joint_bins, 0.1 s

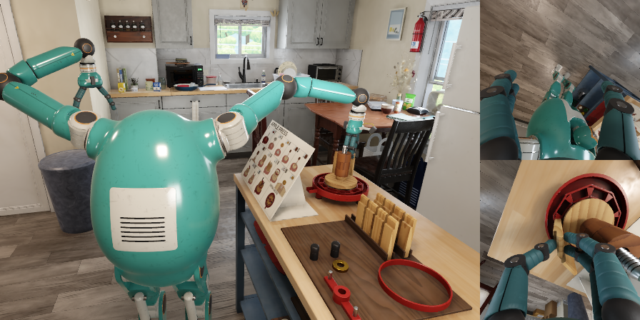R joints 118 61 116 64 58 81 -55, 265 -733 166, -2 2 -100, -77 63 2, 9, tips 0 -13 145, 12 13 146, -12 13 146. L joints 124 99 -73 115 -55 110 0, 323 323 339, 0 0 -100, 64 -77 0, 126, tips 0 75 145, 12 -74 147, -12 -74 147. Torso joints 466. Base. Camera -942 -246 605, 93 -2 -36, -2 -100 1

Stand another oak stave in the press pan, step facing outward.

131 129 125 126 127 131 129 27 128 128 128 128 128 128 128 128 128 128 128 128 128 128 128 128 255 128 128 128 128 128 128 128 128 128 128 128 128 128
